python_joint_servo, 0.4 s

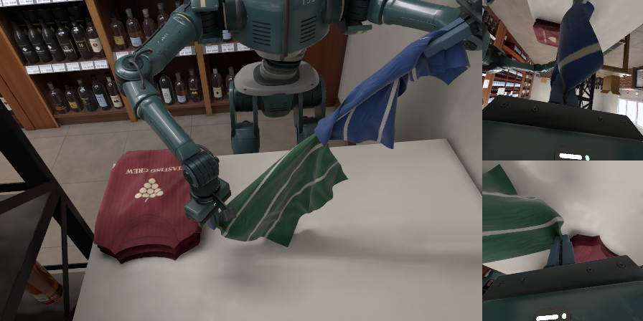R joints 87 34 -103 71 -87 75 -14, 559 -226 912, -1 1 -100, 77 -64 -1, 3. L joints 91 42 -42 70 -59 103 135, 496 208 1328, 0 -81 -59, 100 -2 3, 3. Torso joints 443. Base. Camera 1060 -131 1678, -68 -2 -73, 4 100 -6
right.servo_j([1.513, 0.590, -1.805, 1.233, -1.514, 1.306, -0.237])
right.gripper.move(0.003)
left.servo_j([1.596, 0.741, -0.727, 1.219, -1.023, 1.806, 2.359])
left.gripper.move(0.003)
torso.move(0.443)
base.move(0.000, 0.000, 0.000)

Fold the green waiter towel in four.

right.servo_j([1.512, 0.590, -1.809, 1.234, -1.519, 1.305, -0.235])
right.gripper.move(0.000)
left.servo_j([1.597, 0.741, -0.725, 1.214, -1.020, 1.809, 2.357])
left.gripper.move(0.000)
